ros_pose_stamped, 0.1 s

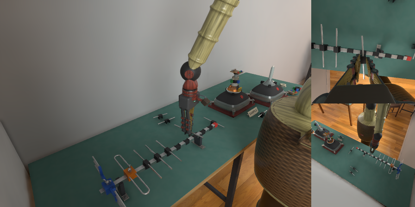R 403 293 917, 1 0 -100, 24 -97 1, 19. Base. Camera -126 794 1432, 75 -47 -47, -55 -83 -5
pose: {position: {x: 0.4029, y: 0.2926, z: 0.9174}, orientation: {x: 0.992, y: 0.122, z: 0.004, w: 0.003}}
gripper: {position: 0.0188}
base: {forward: 0.0000, left: 0.0000, turn_left: 0.000}

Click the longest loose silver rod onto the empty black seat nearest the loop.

pose: {position: {x: 0.4062, y: 0.3398, z: 0.9065}, orientation: {x: 0.998, y: 0.057, z: 0.003, w: -0.001}}
gripper: {position: 0.0090}
